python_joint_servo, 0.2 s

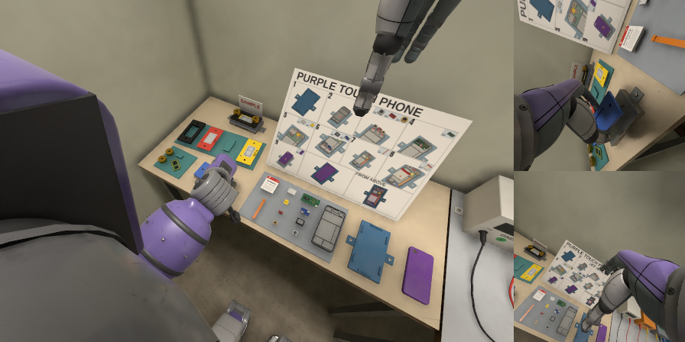R joints 126 19 -78 121 -98 103 -80, 354 32 458, 0 0 -100, 100 0 0, 96, tips 15 -12 123, 21 106 124, 4 106 125, -13 107 122. L joints -8 12 -4 123 -30 -67 1, 330 318 54, 0 62 -78, -100 1 1, 32, tips 15 -15 124, 15 -78 125, 6 -45 63, -10 -43 56. Torso joints 517. Base. Head 30 56. Camera 92 35 600, 48 28 -83, 50 -87 0
right.servo_j([2.197, 0.325, -1.359, 2.106, -1.705, 1.802, -1.401])
right.gripper.move(0.096)
right.move_thumb(0.015, -0.012, 0.123)
right.move_index(0.021, 0.106, 0.124)
right.move_middle(0.004, 0.106, 0.125)
right.move_ring(-0.013, 0.107, 0.122)
left.servo_j([-0.147, 0.213, -0.076, 2.140, -0.521, -1.173, 0.021])
left.gripper.move(0.032)
left.move_thumb(0.015, -0.015, 0.124)
left.move_index(0.015, -0.078, 0.125)
left.move_middle(0.006, -0.045, 0.063)
left.move_ring(-0.010, -0.043, 0.056)
torso.move(0.517)
base.move(0.000, 0.000, 0.000)
head.move(0.522, 0.982)

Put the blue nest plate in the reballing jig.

left.servo_j([-0.149, 0.214, -0.075, 2.133, -0.522, -1.165, 0.026])
left.gripper.move(0.017)
left.move_thumb(0.015, -0.031, 0.122)
left.move_index(0.016, -0.062, 0.123)
left.move_ring(-0.011, -0.042, 0.056)
head.move(0.522, 0.980)
